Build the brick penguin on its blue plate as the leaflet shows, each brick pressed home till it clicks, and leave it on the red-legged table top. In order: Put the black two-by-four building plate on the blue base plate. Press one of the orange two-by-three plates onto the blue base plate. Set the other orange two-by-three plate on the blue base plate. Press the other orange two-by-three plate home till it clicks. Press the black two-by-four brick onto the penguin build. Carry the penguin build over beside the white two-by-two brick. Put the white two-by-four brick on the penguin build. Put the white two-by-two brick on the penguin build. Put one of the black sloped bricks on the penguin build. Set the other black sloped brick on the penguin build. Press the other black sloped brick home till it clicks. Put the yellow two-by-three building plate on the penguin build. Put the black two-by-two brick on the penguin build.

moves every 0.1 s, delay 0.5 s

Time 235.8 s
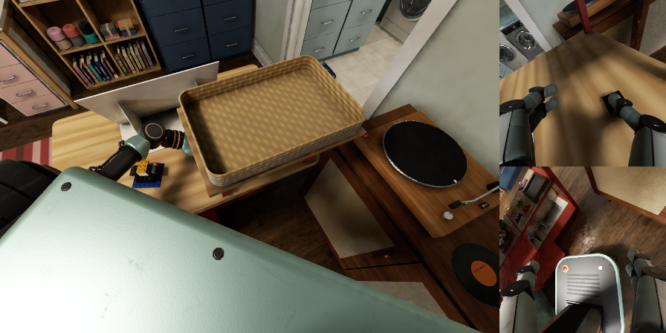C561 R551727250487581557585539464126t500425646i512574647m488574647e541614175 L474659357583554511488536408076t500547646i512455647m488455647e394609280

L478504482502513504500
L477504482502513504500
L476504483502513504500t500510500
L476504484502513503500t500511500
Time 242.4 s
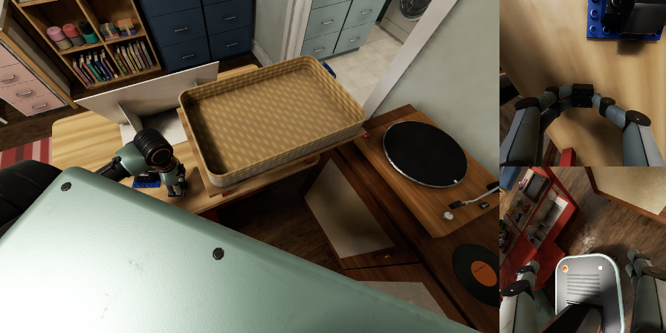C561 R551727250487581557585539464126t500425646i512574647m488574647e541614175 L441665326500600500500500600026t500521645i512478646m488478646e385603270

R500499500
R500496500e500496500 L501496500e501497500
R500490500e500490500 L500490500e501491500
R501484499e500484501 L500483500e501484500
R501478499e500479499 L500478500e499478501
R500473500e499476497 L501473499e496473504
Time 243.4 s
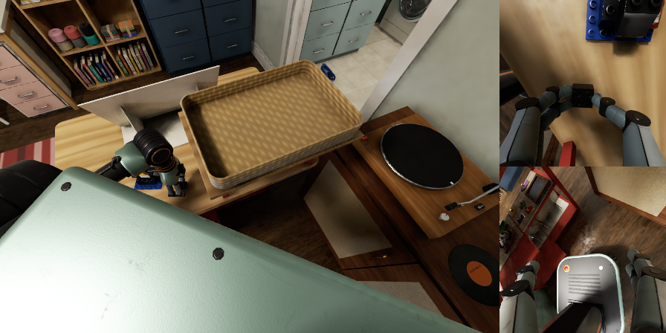C561 R551727249487581557585539464126t500425646i512574647m488574647e541614175 L441665326500600500500500600026t500521645i512478646m488478646e385602271

R501480500e500480501 L501480500e501481499
R501480499e501480500 L501480500e501480500
R501479499e500480500 L500479500e500480500
R500478500e500478500 L500478500e500478501
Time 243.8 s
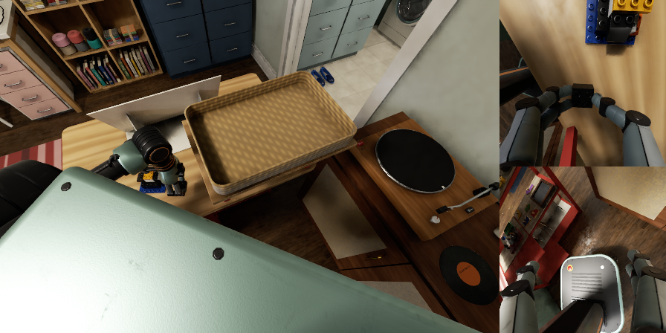C561 R551725250487581557585539464126t500425646i512574647m488574647e540613174 L441663326500600500500500600026t500521645i512478646m488478646e384601272

R500478500e500478501 L500478499e500479500
R500479500e500479501 L501479499e501479499
R501480500e500479501 L501479499e501480499
R501482500e501480502 L501481500e503482498
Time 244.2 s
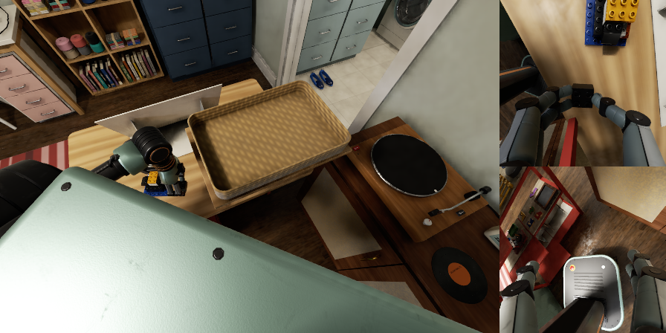C561 R551726249487581557585539464126t500425646i512574647m488574647e540613174 L441664326500600500500500600026t500521645i512478646m488478646e384601272

R500488500e501485504 L501487500e505488496
R500494500e501492503 Le504494497
hold
hold
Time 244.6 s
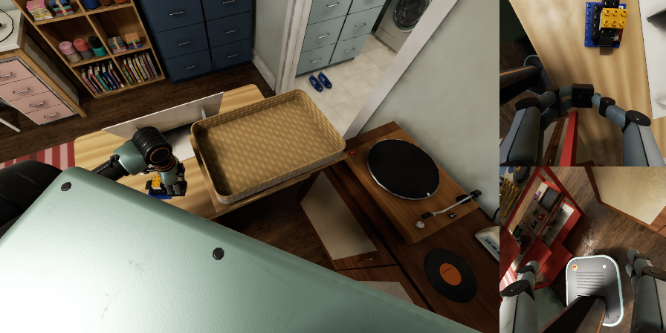C561 R551726250487581557585539464126t500425646i512574647m488574647e540614174 L441664326500600500500500600026t500521645i512478646m488478646e384601271

hold
hold
L497500501502498500500
L492502503506495501500
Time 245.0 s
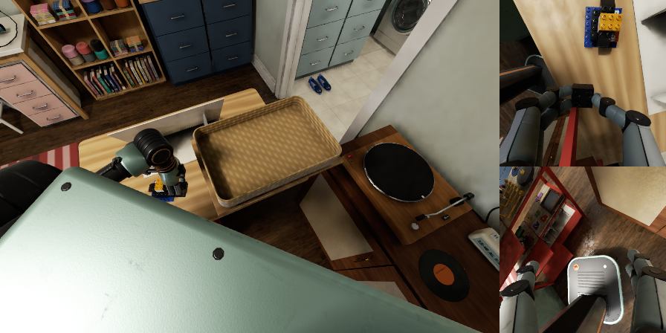C561 R551728250487581557585539464126t500425646i512574647m488574647e541615176 L441666326500600500500500600026t500521645i512478646m488478646e386603270

L484507505515487501500
L479511507522478501500
L477513508523471499500
L476515510520464496500
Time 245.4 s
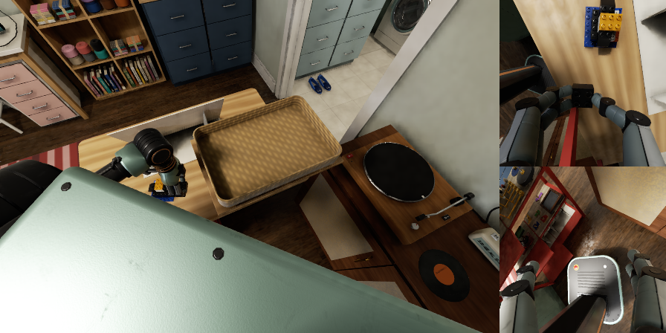C561 R551727250487581557585539464126t500425646i512574647m488574647e540614175 L441666326500600501499499600026t500521645i512478646m488478646e385602270

L476517510513461493500
L477518510508459490500
L477518509504457488500
L478516508501459488500
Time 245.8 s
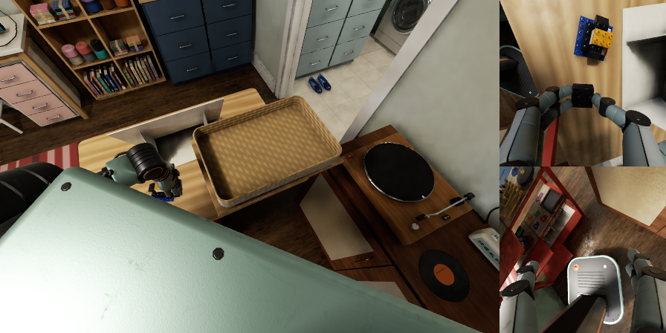C561 R551727250487581557585539464126t500425646i512574647m488574647e541614175 L433670330495596526471473592026t500521645i512478646m488478646e378592266

L477514507494461487500
L477513506487464486500
L478510505482469487500
L481508504481476488500
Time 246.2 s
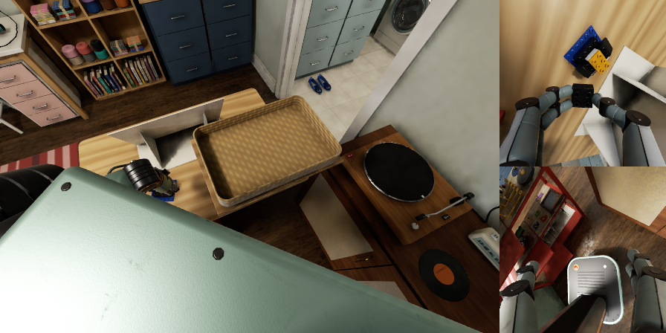C561 R551727250487581557585539464126t500425646i512574647m488574647e541614176 L423678335489593534422470556026t500521645i512478646m488478646e377592263

L486504503486485492500
L493501500493494496500
L498499498497499498500
hold
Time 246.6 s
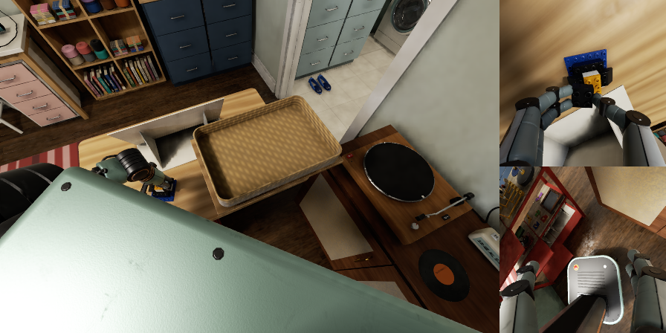C561 R551727250487581557585539464126t500425646i512574647m488574647e541614175 L413684337493599514401492511026t500521645i512478646m488478646e375587274

hold
L501499500
hold
L500500500500500501500
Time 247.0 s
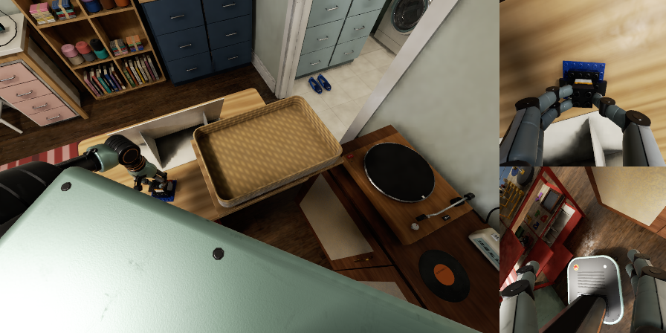C561 R551727250487581557585539464126t500425646i512574647m488574647e541614175 L409685337501600499400501498026t500521645i512478646m488478646e375586278

L500501500501500501500
L501502501
L501503501
L501503501
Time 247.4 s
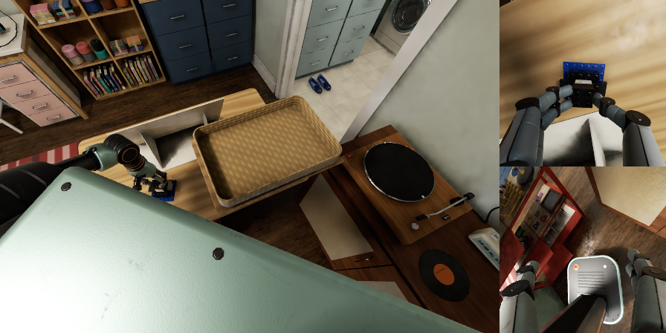C561 R551727250487581557585539464126t500425646i512574647m488574647e541614175 L409685337501600499400501498026t500521645i512478646m488478646e375586278

L501503501
L500502501
L499501501
L500500501
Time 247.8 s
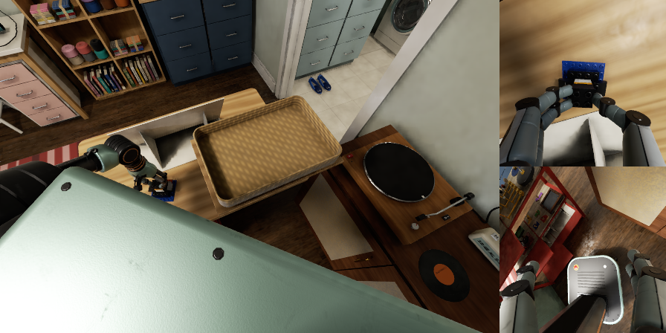C561 R551727250487581557585539464126t500425646i512574647m488574647e541614175 L409686338500600500400500498026t500521645i512478646m488478646e376588277

L502501501
L502503500
L501504499
L501506499
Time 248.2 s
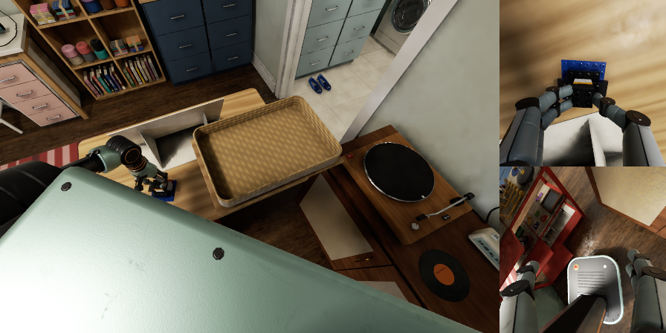C561 R551727250487581557585539464126t500425646i512574647m488574647e541614175 L409687338500600500400500498026t500521645i512478646m488478646e377590277

L501508499
L501507499
L500506499
hold
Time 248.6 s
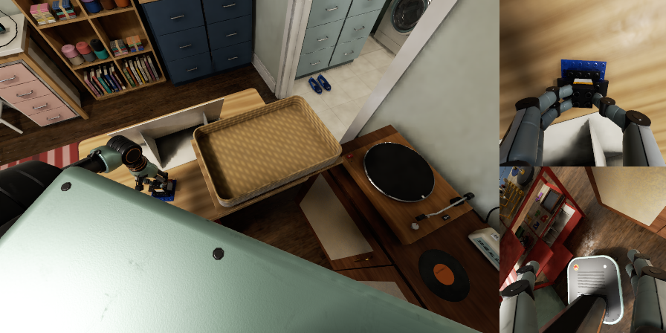C561 R551727250487581557585539464126t500425646i512574647m488574647e541614176 L409688339500600500400500498026t500521644i512478646m488478646e378592277

hold
L500502499t500488496i500508498m500509498
L500498500t500499500i500501500m500501500
Lt500501500i500499500m500499500
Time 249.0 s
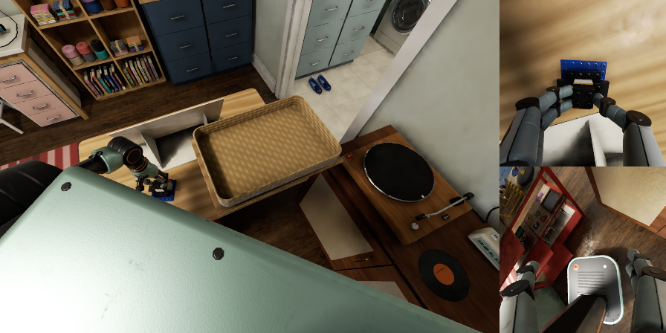C561 R551727250487581557585539464126t500425646i512574647m488574647e540614176 L408689339500600500400500498026t500522644i512479645m488479646e378593276

L501499500t500503500i500498500m500498500
R501499499 Li500497500m500497500
Li500498500
Lt500501500i500499500
hold
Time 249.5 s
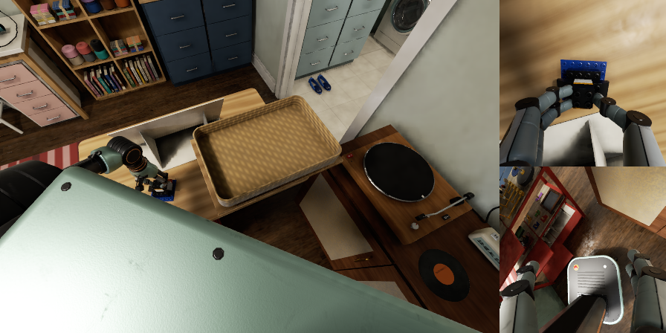C561 R551727250487581557585539464126t500425646i512574647m488574647e541614175 L408688339500600500400500498028t500523645i512478646m488478646e378592276

Lt500504500i500497500m500496500
L501495500t500513500i500488500m500488500
L502490499t500521500i500479500m500480500
L510483497504500502500t500518500i500481500m500482500
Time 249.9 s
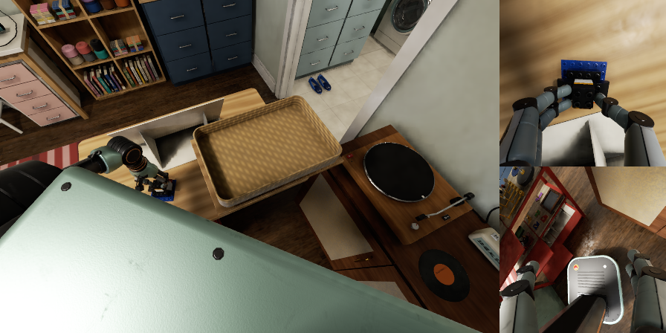C561 R551727250487581557585539464126t500425646i512574647m488574647e541614175 L409688339500600500400500498034t500526645i512475646m488475646e378592276

L520478493509500503500t500511500i500488500m500488500
L530478487515500504500t500505500
L535482483520500505500
L535481478523500506500
L529478476523500506500
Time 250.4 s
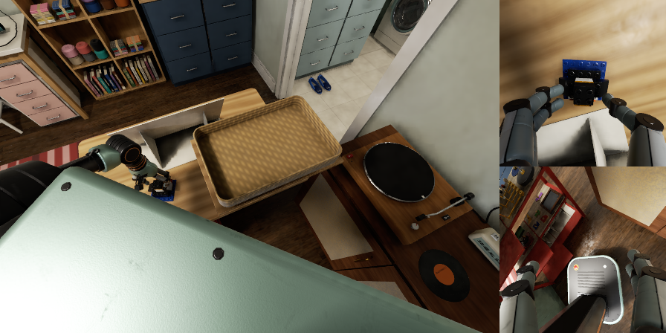C561 R551727249487581557585539464126t500425646i512574647m488574647e541614175 L410685338499600502400499498070t500544645i512458646m488458647e376587277

L521477478519500505500
L515479481514500504500
L510485487508500503500
L505492494
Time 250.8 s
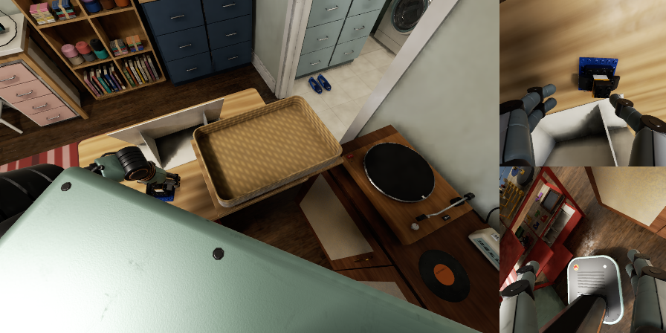C561 R551727249487581557585539464126t500425646i512574647m488574647e541614175 L423677332493596528400493497079t500549645i512453646m488453647e374586268

L502497499501500500500
hold
hold
hold
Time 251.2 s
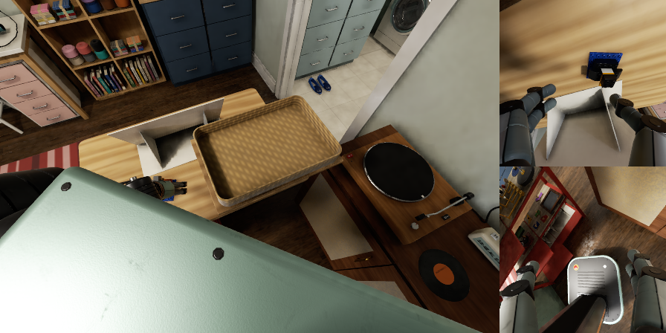C561 R551727250487581557585539464126t500425646i512574647m488574647e541614176 L429668325488587547401489495079t500549645i512453646m488452647e380592249

hold
hold
hold
hold
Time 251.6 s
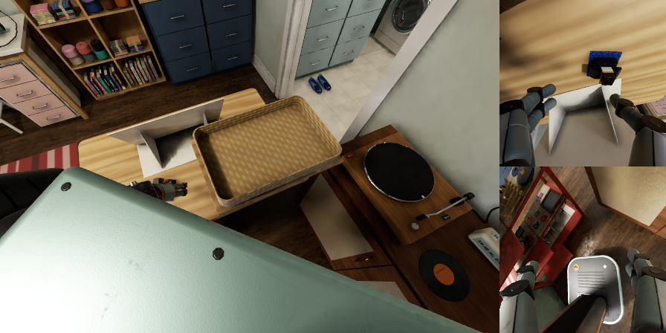C561 R551727250487581557585539464126t500425646i512574647m488574647e541614175 L430667324488587548401489495079t500549645i512453646m488452647e380592247

hold
hold
hold
hold
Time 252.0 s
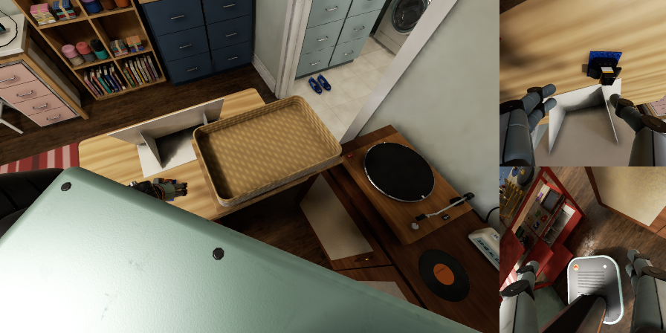C561 R551727250487581557585539464126t500425646i512574647m488574647e541614175 L430667324488587548401489495079t500549645i512453646m488452647e380592248

hold
hold
hold
hold
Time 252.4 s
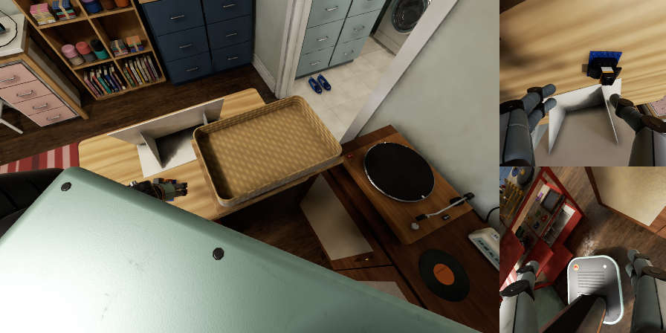C561 R551727250487581557585539464126t500425646i512574647m488574647e541614175 L430667324488587548401489495079t500549645i512453646m488452647e380592248

hold
hold
hold
hold
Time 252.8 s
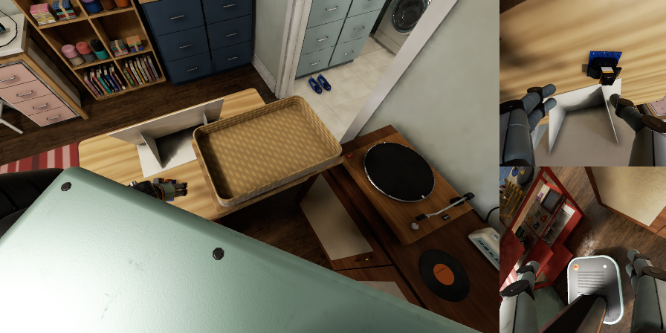C561 R551727250487581557585539464126t500425646i512574647m488574647e541614175 L430667324488587548401489495079t500549645i512453646m488452647e380592248

done
